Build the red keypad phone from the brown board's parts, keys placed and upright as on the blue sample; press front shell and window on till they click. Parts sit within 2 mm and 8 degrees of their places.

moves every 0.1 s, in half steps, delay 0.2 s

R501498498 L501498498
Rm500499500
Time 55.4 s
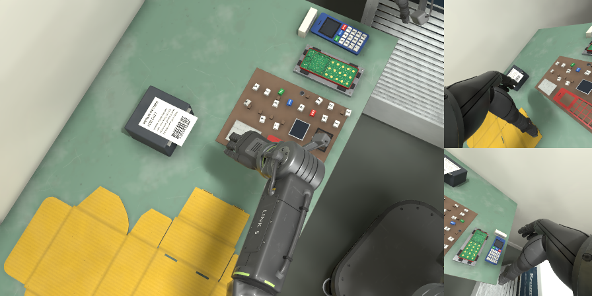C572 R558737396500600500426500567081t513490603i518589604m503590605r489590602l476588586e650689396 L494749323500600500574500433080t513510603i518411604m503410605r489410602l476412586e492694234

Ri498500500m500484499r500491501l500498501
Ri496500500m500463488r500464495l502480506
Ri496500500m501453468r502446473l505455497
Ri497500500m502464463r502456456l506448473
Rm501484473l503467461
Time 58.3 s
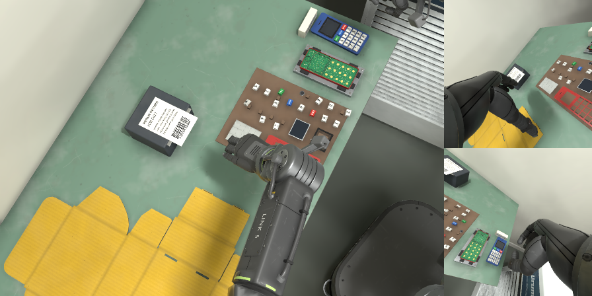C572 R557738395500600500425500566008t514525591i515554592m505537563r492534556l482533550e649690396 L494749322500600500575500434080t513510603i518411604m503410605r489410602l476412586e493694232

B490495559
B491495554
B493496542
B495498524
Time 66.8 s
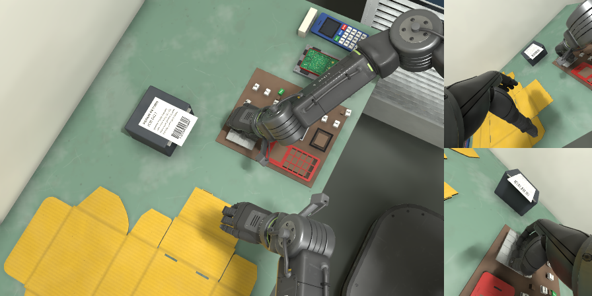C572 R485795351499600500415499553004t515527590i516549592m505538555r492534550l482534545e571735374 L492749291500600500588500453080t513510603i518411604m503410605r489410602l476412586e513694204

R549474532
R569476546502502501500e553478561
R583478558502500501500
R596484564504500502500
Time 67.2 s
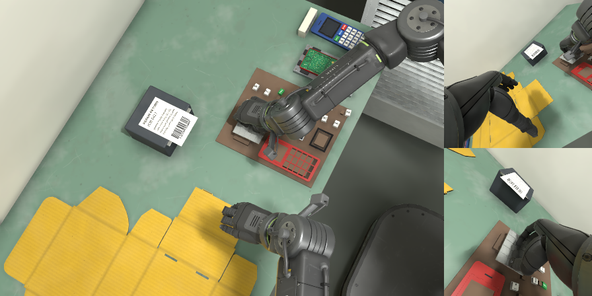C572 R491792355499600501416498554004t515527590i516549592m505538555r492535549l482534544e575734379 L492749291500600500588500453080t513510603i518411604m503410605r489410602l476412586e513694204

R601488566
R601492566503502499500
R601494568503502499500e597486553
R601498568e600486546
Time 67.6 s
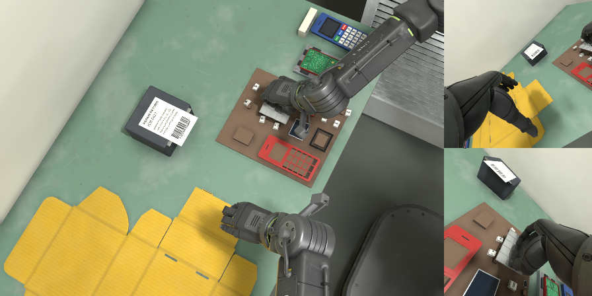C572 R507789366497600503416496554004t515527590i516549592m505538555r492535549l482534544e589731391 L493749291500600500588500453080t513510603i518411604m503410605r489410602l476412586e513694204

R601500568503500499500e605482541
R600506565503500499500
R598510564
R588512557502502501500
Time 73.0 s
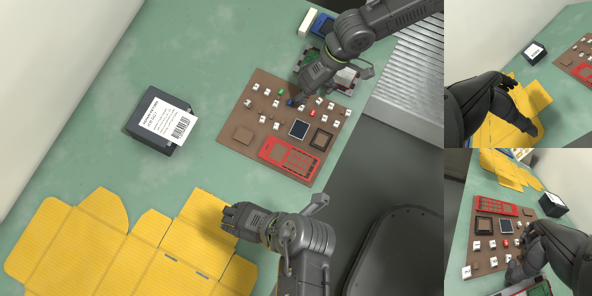C572 R526791369511599487409505459031t513510591i513569592m505536562r492534556l482533550e612724402 L493749291500600500588500453080t513510603i518411604m503410605r489410602l476412586e513694204

R475504464494456499500
R475504464494456499500
R475506464495456497500
R479508465495456497500e435518464
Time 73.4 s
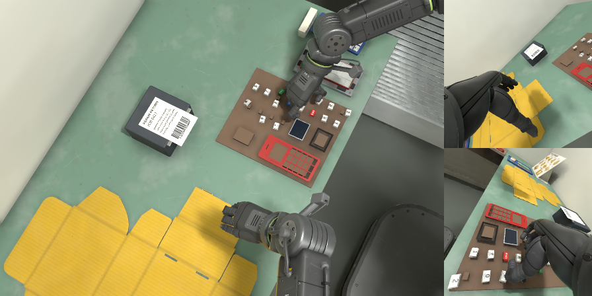C572 R522791362515598486424503435031t513510591i513569592m505536562r492534556l482533550e603728399 L493749291500600500588500453080t513510603i518411604m503410605r489410602l476412586e513694204

R482510469495458497500e440516463
R486512473494464499500e450516465
R490510480496472500500
R495512487
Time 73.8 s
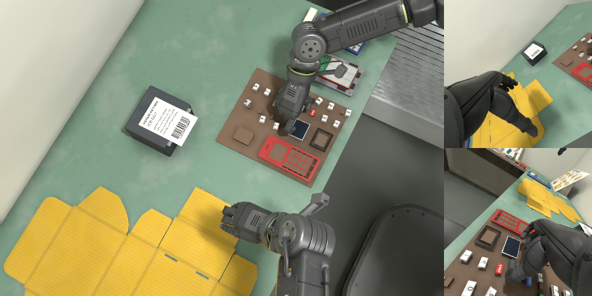C572 R518793357521597488444501417031t513510591i513569592m505536562r492534556l482533550e592732393 L492749291500600500588500453080t513510603i518411604m503410605r489410602l476412586e513694204

R500512491
R501508494500498500500
R502504496
hold
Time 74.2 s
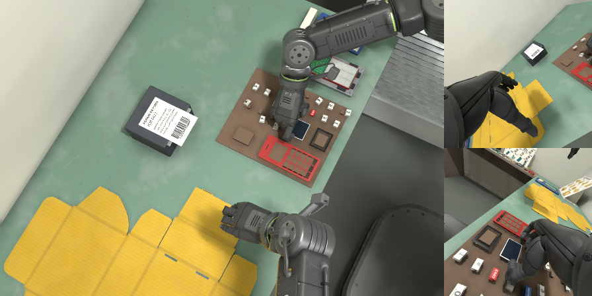C572 R516795354522597488452500412031t513510591i513569592m505536562r492534556l482533550e587734389 L493749291500600500588500453080t513510603i518411604m503410605r489410602l476412586e513694204

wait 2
R504504500
R505510498
R505514498
R505514498
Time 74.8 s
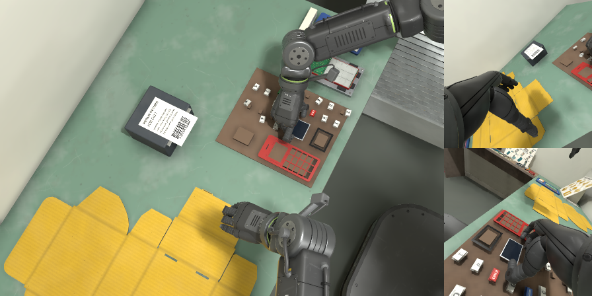C572 R516796354522597488452500412031t513510591i513569592m505536562r492534556l482533550e587735389 L493749291500600500588500453080t513510603i518411604m503410605r489410602l476412586e513694204

R504510500
R504506500
hold
hold
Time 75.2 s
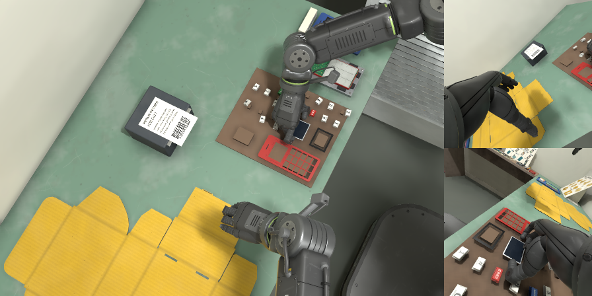C572 R517798354522597488452500412031t513510591i513569592m505536562r492534556l482533550e587736389 L493749291500600500588500453080t513510603i518411604m503410605r489410602l476412586e513694204

Rt500505500i501495500
hold
Ri501495500
Rt501504500i501495500
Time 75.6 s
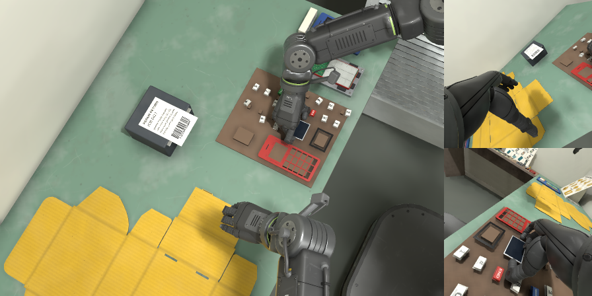C572 R517799354522597488452500412027t513512591i513566592m505536562r492534556l482533550e587736389 L493749291500600500588500453080t513510603i518411604m503410605r489410602l476412586e513694204

Rt500500499i500498499
Rt500502499i500496498m500500498r500500498l500500498
R503498499m500500497
R500494500t500504499r500500497
R500484500m500500497l500500498
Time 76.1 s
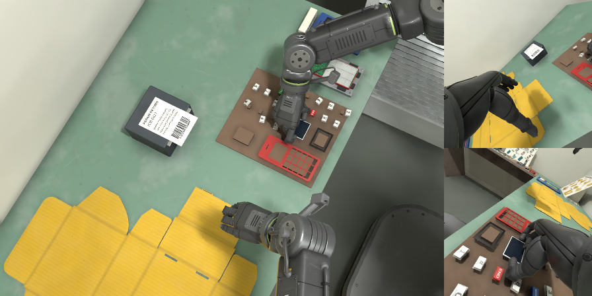C572 R517799354522597488452500412025t513513591i514564591m505536561r492534555l482533549e587736389 L493749291500600500588500453080t513510603i518411604m503410605r489410602l476412586e513694204

R500476500r499500498
R503476499m500500498r499500498l500500498
R503484499
hold
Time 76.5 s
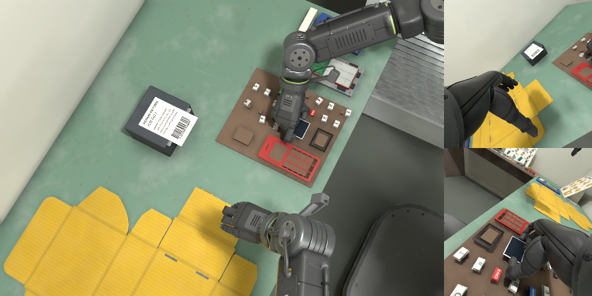C572 R517797354522597488452500412025t514514591i513565591m505537558r492534552l482533547e587735389 L493749291500600500588500453080t513510603i518411604m503410605r489410602l476412586e513694204

Ri501495499m500501499r500501499l500501499
hold
hold
hold
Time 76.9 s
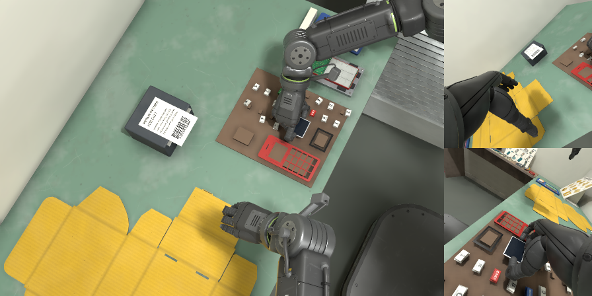C572 R517795354522597488452500412025t514514591i513565591m505537557r491534551l482533546e587735389 L493749291500600500588500453080t513510603i518411604m503410605r489410602l476412586e513694204

hold
R501498498
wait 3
R505488507
R507480517501500503500
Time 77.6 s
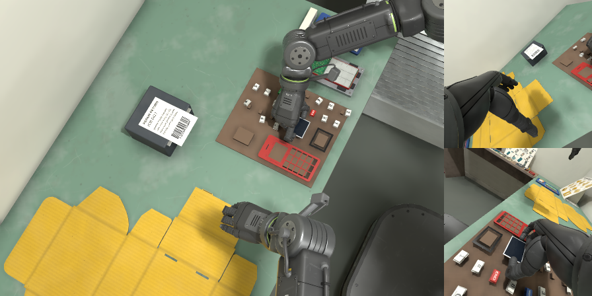C572 R517795354522597488452500412025t514514591i514565591m505537556r491535550l482534545e587735389 L493749291500600500588500453080t513510603i518411604m503410605r489410602l476412586e513694204

R513474537500502504500
R520474556501502507500e529484523
R527476577501500507500e539484525
R531480592500500509500e537488524
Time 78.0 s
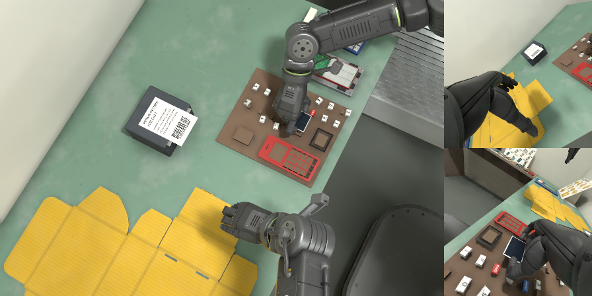C572 R518792358520597488452499413025t514514591i514565591m505537556r491535550l482534545e589733391 L492749291500600500588500453080t513510603i518411604m503410605r489410602l476412586e513694204

R534486600e537494520
R533494602499500506500e531496515
R532502600501500507500
R530508594501500507500
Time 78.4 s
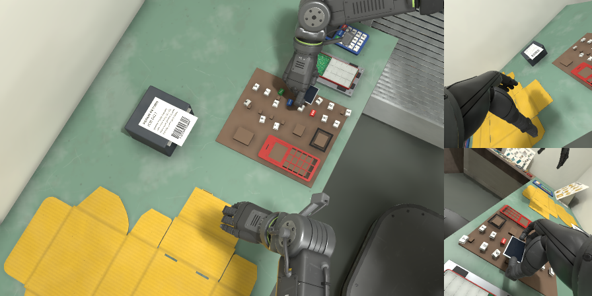C572 R523789374515598488452497413025t514514591i514565591m505537556r491535550l482534545e596731395 L493749291500600500588500453080t513510603i518411604m503410605r489410602l476412586e513694204

R526514579501502507500
R523518560
R515522538
R509522522
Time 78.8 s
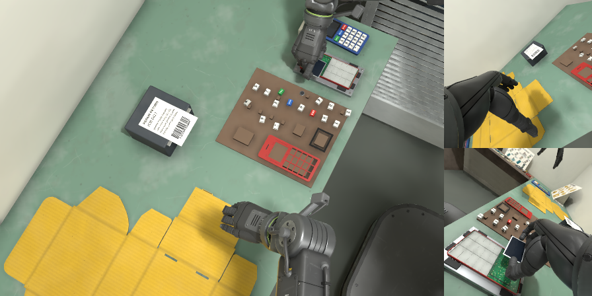C572 R528791390511599488451494413025t514514591i514565591m505537556r491535550l482534545e601732397 L493749291500600500588500453080t513510603i518411604m503410605r489410602l476412586e513694204

R505520509
R503516504
R501512498
R501508498
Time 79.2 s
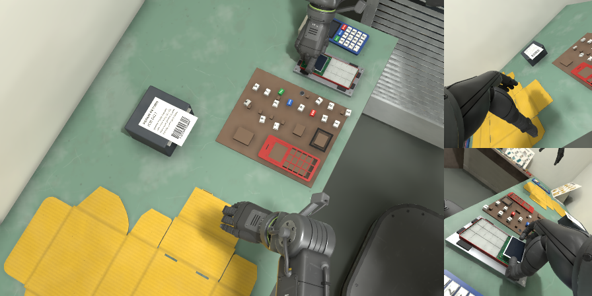C572 R529795394511599488451495413025t514514591i514565591m505537556r491535550l482534545e601734397 L493749291500600500588500453080t513510603i518411604m503410605r489410602l476412586e513694204

R503504499
R504502502
R505500503
hold
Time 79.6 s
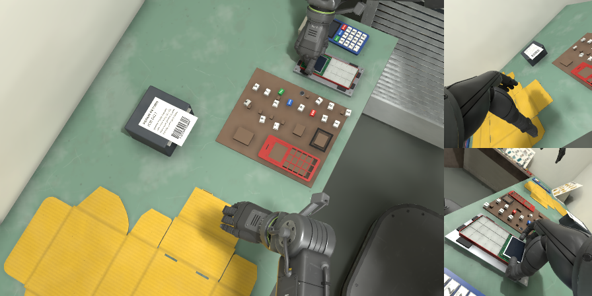C572 R529796395511599488451495413025t514514591i514565591m505537556r491535550l482534545e600735396 L493749291500600500588500453080t513510603i518411604m503410605r489410602l476412586e513694204

R504498500504500500500
R506498496506500496500
R507498495
R507498495
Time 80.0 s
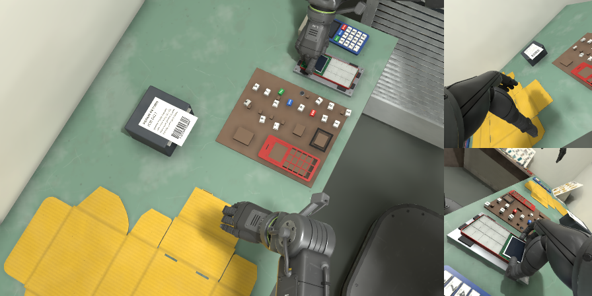C572 R530796395511599489451496413025t514514591i514565592m505537556r491535550l482534545e600735396 L493749291500600500588500453080t513510603i518411604m503410605r489410602l476412586e513694204

hold
R504500497499500497500
hold
hold
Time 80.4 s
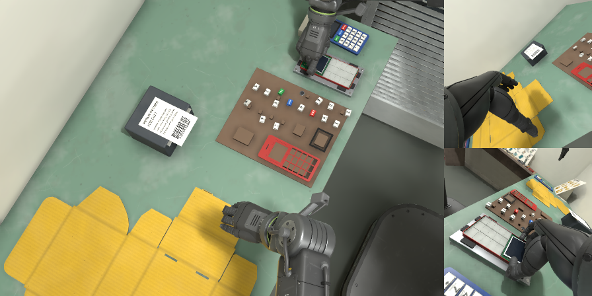C572 R530796395512599491451498413025t513514591i514565592m505537556r491535550l482534545e601734397 L493749291500600500588500453080t513510603i518411604m503410605r489410602l476412586e513694204

hold
R502498501499500497500
Rt499502499i500496499
R502498501t500501500i500499500
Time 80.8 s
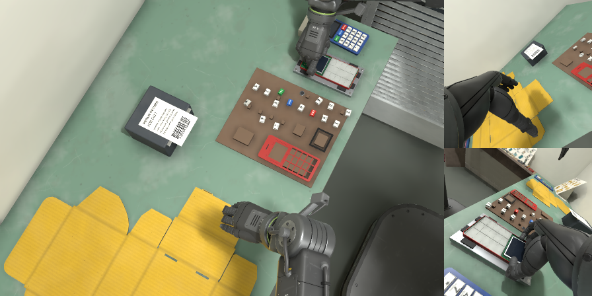C572 R530796395514599490451498413025t513514591i514565592m505537556r491535550l482534545e601734397 L493749291500600500588500453080t513510603i518411604m503410605r489410602l476412586e513694204

Rt500499500i500501500
Rt499498500
Rt499497500i500502500
Rt500497500i500503500m500499503r500500502l500500501
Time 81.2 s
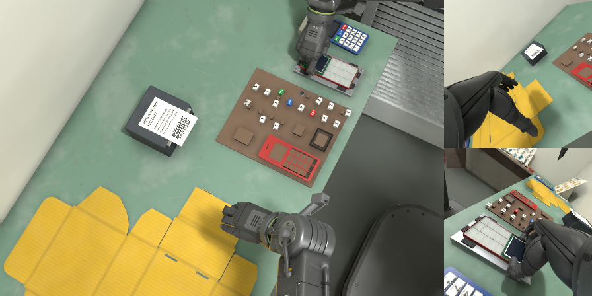C572 R530796395515598490451498413026t513514591i513565592m505537556r491535550l482534545e600734396 L493749291500600500588500453080t513510603i518411604m503410605r489410602l476412586e513694204

Rm500499504r500499504l500500502
Ri499502500m500500504l500500502
Rm500500503r500500502
R501492498r500500501l500500501
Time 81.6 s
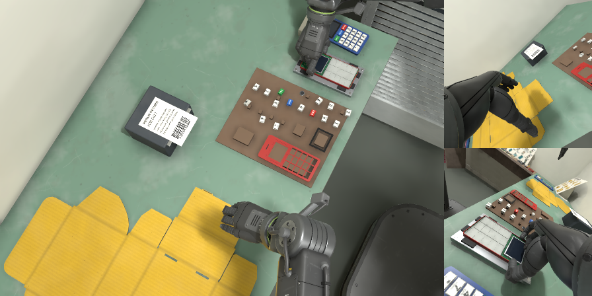C572 R530796395515598490451498413029t513511591i513568592m505537558r491534552l481534546e600734396 L493749291500600500588500453080t513510603i518411604m503410605r489410602l476412586e513694204

R501486498t500502500i500497500m500500502r500500502l501499503
R497478492501500503500t501508500i501491500
R493474481504500506500t501512500i501488500r500500501
R481476462506498510500t501511500i501488500e506484505
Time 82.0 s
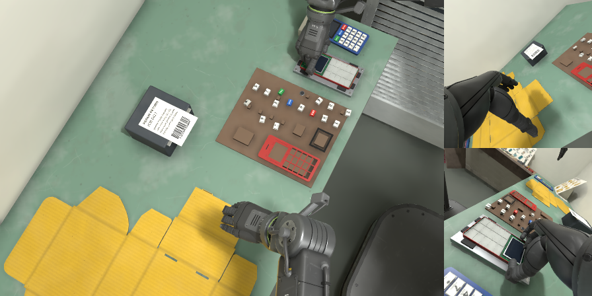C572 R530795395515598490451498413029t513511591i513567592m505537562r491534555l482533549e600734396 L493749291500600500588500453080t513510603i518411604m503410605r489410602l476412586e513694204

R469484443509498513500t501507500i501495500e498484504
R460496430510498516500t501504500i501496500
R458510427510498516500t500503500
R463522438509498513500t499495499i500495499r500500499
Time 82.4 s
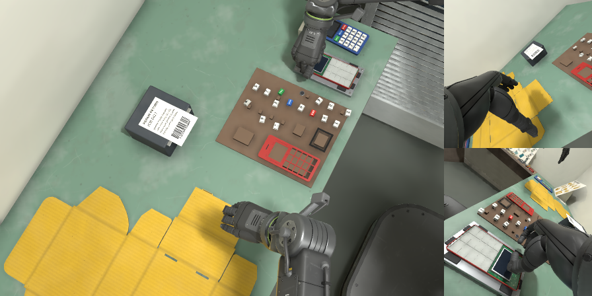C572 R526792388509599495452499412011t514523591i514555592m505537562r492534556l482533550e601731398 L493749291500600500588500453080t513510603i518411604m503410605r489410602l476412586e513694204

R473528454506498512500t500497500i500499500r500500499
R487524472t500500499r501500500
R495518487t501503499i501498499m500500499r500500499l500500499
R500510496t500501500i499500500m500500501r500500501l500499500
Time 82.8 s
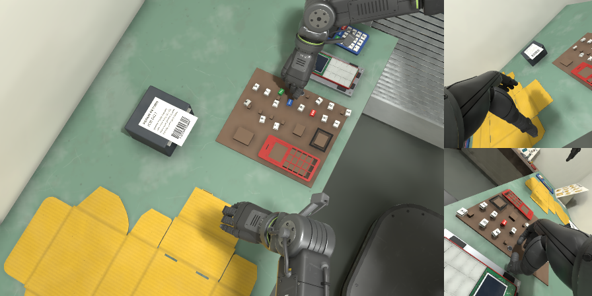C572 R519796378501600500453500412011t514521591i515552592m505537562r492534555l482533550e599733396 L492749291500600500588500453080t513510603i518411604m503410605r489410602l476412586e513694204

R501506498t500501500i500499499m500500501
Rt500503499i500498499m500500499r500500499l500500499
Rt500501500i500500499m500500499r499500500l500501500
Rt500501501i500501501m499500500r499500500
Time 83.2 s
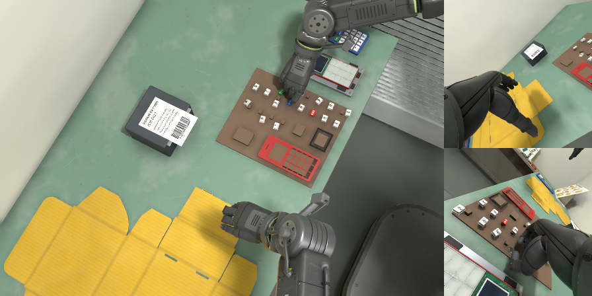C572 R519798377500600500453500412008t514524590i515552591m505537563r492534556l482532550e598734396 L493749291500600500588500453080t513510603i518411604m503410605r489410602l476412586e513694204

Rm500500501r500500501l500500501
hold
R503500499
R506506496
R511512496
R509514495
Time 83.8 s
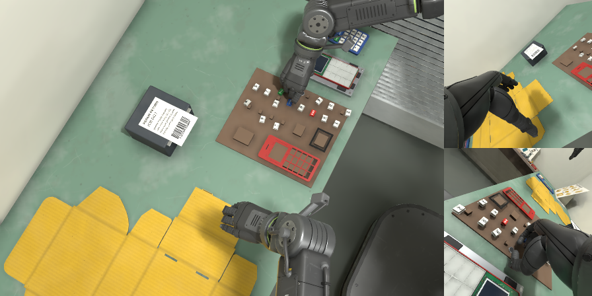C572 R519798377500600500453500412007t514525591i515552592m505537562r492534556l482533550e598734396 L493749291500600500588500453080t513510603i518411604m503410605r489410602l476412586e513694204

R505512498
R503508499
R503506499
hold
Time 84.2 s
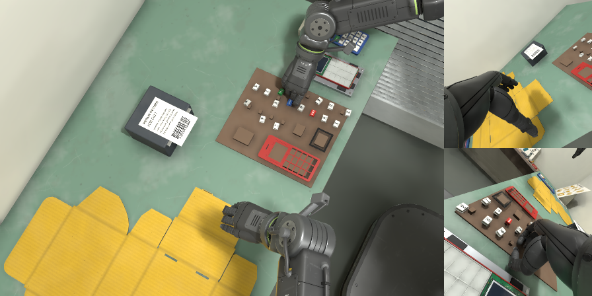C572 R520800377500600500453500412007t514525591i515552592m505537562r492534556l482533550e599736396 L493749291500600500588500453080t513510603i518411604m503410605r489410602l476412586e513694204

hold
hold
Rt500506500i500495500
hold
Ri500495500
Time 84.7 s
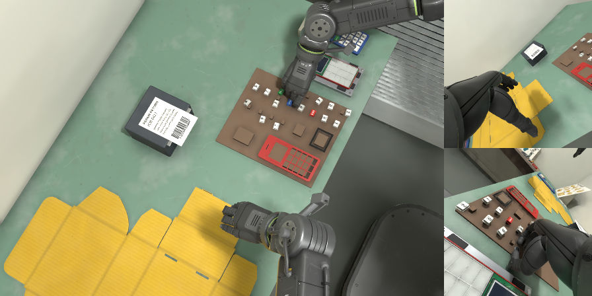C572 R520801377500600500453500412007t514526591i515552592m505537562r492534556l482533550e599736395 L493749291500600500588500453080t513510603i518411604m503410605r489410602l476412586e513694204

Rt500499499i500499499
Rt501501498i501497498m500500499r500500499l501500499
Rm500500497r500500498l501500498
R501496498t500502499r500500497
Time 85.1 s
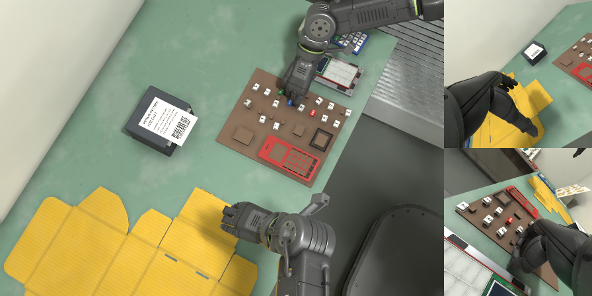C572 R520801377500600500453500412002t514529591i515549592m505537562r492534556l482533550e599736395 L493749291500600500588500453080t513510603i518411604m503410605r489410602l476412586e513694204

R501492498m500500497l500500498
R503484499r500500498
R503476499r500501498l500501499
R503476499
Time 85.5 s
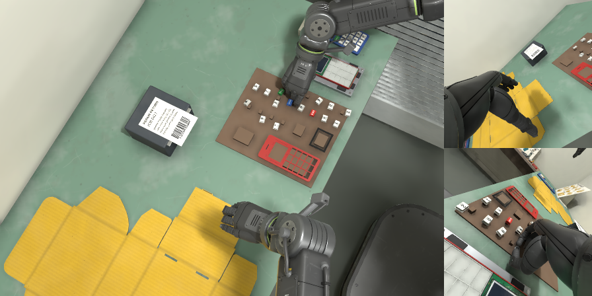C572 R520800377500600500453500412002t515528591i516549591m505537559r492534553l482533548e599736395 L493749291500600500588500453080t513510603i518411604m503410605r489410602l476412586e513694204

hold
R502492501
hold
hold
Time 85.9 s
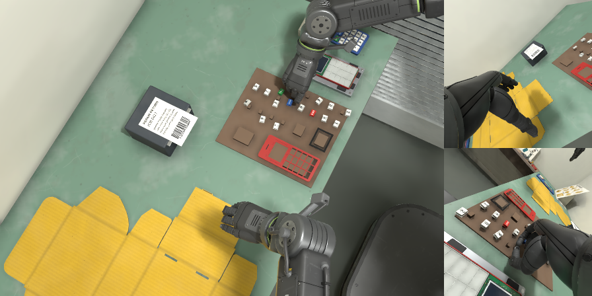C572 R520797377500600500453500412002t514528591i516549591m505537558r492534552l482534547e600734396 L493749291500600500588500453080t513510603i518411604m503410605r489410602l476412586e513694204

R501498498
hold
hold
R501498498
hold
R501498498
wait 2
R503486504
R504472511
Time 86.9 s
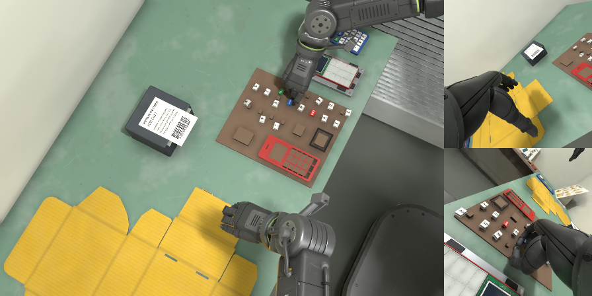C572 R520797377500600500453500412002t514528591i516549591m505537558r492534552l482534547e600734396 L493749291500600500588500453080t513510603i518411604m503410605r489410602l476412586e513694204

R508462530e505476507
R512460550498500499500
R517470572
R519486585496500498500
